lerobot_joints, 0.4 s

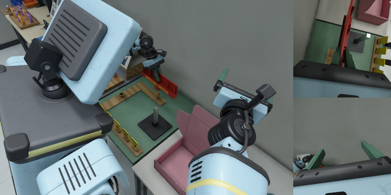R joints 23 119 12 121 55 -7 -104, 513 -304 611, 89 44 -7, 43 -89 -13, 110. L joints 92 36 -67 76 -83 78 -48, 593 165 250, 6 -51 -86, -99 -12 0, 13. Torso joints 470. Base. Camera 54 -479 974, 40 56 -73, 82 -57 1
{"right_j1.pos": 23.2, "right_j2.pos": 118.6, "right_j3.pos": 11.6, "right_j4.pos": 121.4, "right_j5.pos": 54.9, "right_j6.pos": -6.9, "right_j7.pos": -104.1, "right_grip.pos": 100, "left_j1.pos": 92.4, "left_j2.pos": 36.3, "left_j3.pos": -66.9, "left_j4.pos": 76.2, "left_j5.pos": -83.2, "left_j6.pos": 78.5, "left_j7.pos": -47.6, "left_grip.pos": 12, "t1.pos": 469.9, "forward.pos": 0.0, "left.pos": 0.0, "turn_left.pos": 0.0}

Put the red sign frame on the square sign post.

{"right_j1.pos": 22.7, "right_j2.pos": 118.3, "right_j3.pos": 11.9, "right_j4.pos": 121.4, "right_j5.pos": 54.7, "right_j6.pos": -7.1, "right_j7.pos": -104.2, "right_grip.pos": 100, "left_j1.pos": 94.3, "left_j2.pos": 36.2, "left_j3.pos": -69.0, "left_j4.pos": 92.7, "left_j5.pos": -85.0, "left_j6.pos": 76.1, "left_j7.pos": -30.4, "left_grip.pos": 0, "t1.pos": 471.0, "forward.pos": 0.0, "left.pos": 0.0, "turn_left.pos": 0.0}
